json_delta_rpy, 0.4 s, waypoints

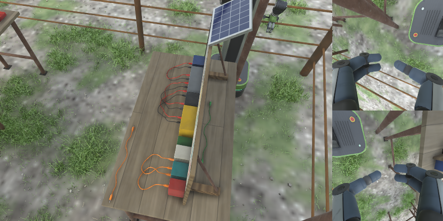R 251 -190 982, 36 5 -93, 93 -1 36, 24, tips 0 -21 129, 12 20 130, -12 20 130. L 251 190 982, 36 -5 -93, -93 -1 -36, 25, tips 0 22 129, 12 -20 131, -12 -21 130. Base. Camera 2057 -236 2248, -54 -13 -83, -25 97 0

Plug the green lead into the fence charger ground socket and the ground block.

{"right": {"position": {"x": 0.0, "y": 1.1, "z": 0.2}, "rotation": {"roll": -0.1, "pitch": 0.0, "yaw": 0.0}, "grip": 0.20, "thumb": {"thumb_x": 0.0, "thumb_y": -0.8, "thumb_z": 0.5}, "index": {"index_x": 0.0, "index_y": 0.0, "index_z": -0.1}, "middle": {"middle_x": 0.0, "middle_y": -0.2, "middle_z": -0.1}}, "left": {"position": {"x": 0.1, "y": 1.1, "z": -0.2}, "rotation": {"roll": 0.0, "pitch": 0.1, "yaw": -0.1}, "thumb": {"thumb_x": 0.0, "thumb_y": 0.8, "thumb_z": 0.5}, "index": {"index_x": 0.0, "index_y": 0.5, "index_z": 0.1}, "middle": {"middle_x": 0.0, "middle_y": -0.7, "middle_z": -0.1}}, "base": {"forward": 5.6, "left": 71.0, "turn_left": -8.2}}
